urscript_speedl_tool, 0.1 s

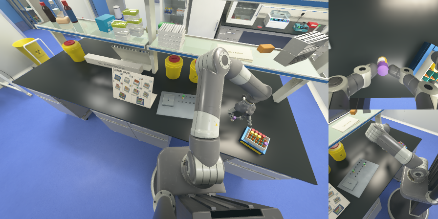R 543 728 416, 6 100 -1, 94 -6 -33, 16, tips 0 -22 175, 30 94 176, 0 18 177, -30 102 174. Base. Camera 892, 0 83 56, 100 0 0

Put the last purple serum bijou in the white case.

speedl(in_tool([-0.104, 0.210, 0.018, 0.05, -0.04, 0.38]), a=5)
rq_move(252)
set_thumb([0.000, 0.000, 0.000])
set_index([0.000, 0.000, 0.000])
set_middle([0.000, 0.000, 0.000])
set_ring([0.000, 0.000, 0.000])
set_base([0.000, 0.000, 0.00])
